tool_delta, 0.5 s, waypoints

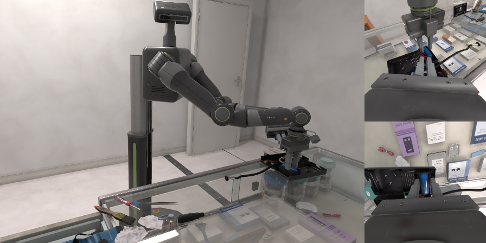R 459 429 955, 0 100 0, -90 0 -43, 29. L 463 381 1062, -2 43 -90, -99 14 8, 7. Camera 478, 1 26 96, 100 -4 0

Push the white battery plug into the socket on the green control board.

R500495454506498475500 L499501499500500500493
